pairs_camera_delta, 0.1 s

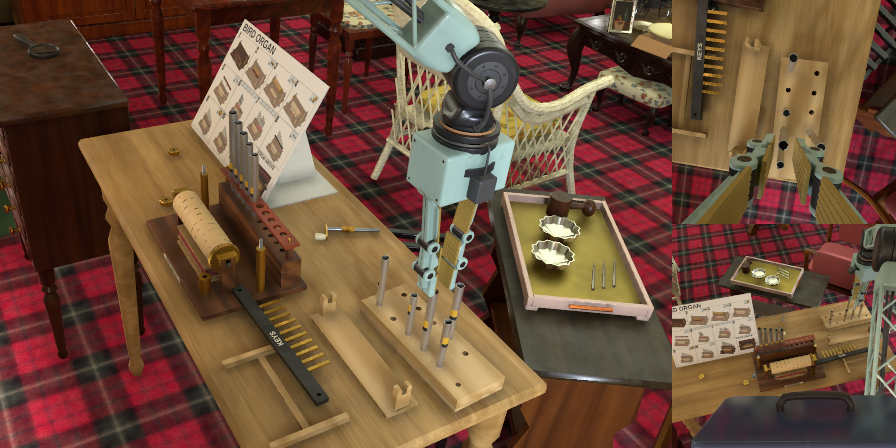R 156 79 1105, -7 82 57, 85 -25 46, 26. Camera 1648, 7 -82 -57

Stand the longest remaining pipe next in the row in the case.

position x=-2 y=+15 z=+10
